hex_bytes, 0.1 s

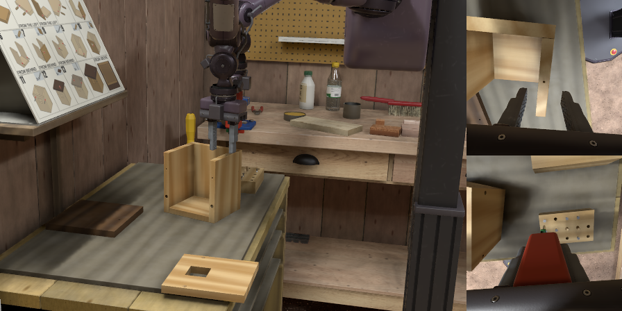R 10 357 1782, 0 100 0, 22 1 97, 42. L -17 392 1549, 0 100 1, 87 0 -49, 45. Base. Camera 595, 1 26 97, 100 -2 0

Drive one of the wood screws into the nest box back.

7FC8017FE800800800B5E800800800800800800968800800800
